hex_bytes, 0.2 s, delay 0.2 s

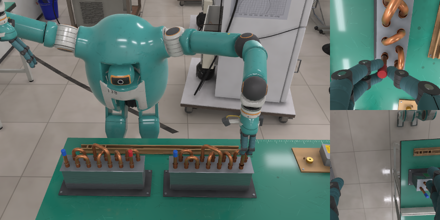R -546 546 993, 0 100 0, 100 0 -3, 126, tips 0 -75 146, 12 74 147, -12 74 147. L 251 749 756, 0 100 -3, 4 3 100, 3, tips 0 10 144, 12 -10 146, -12 -10 145. Base. Camera 1748, -1 61 79, 100 1 0

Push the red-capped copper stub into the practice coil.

800800800800800800000800800800800800800800800800801804848800800800FFF800800800800800800800800800800800800
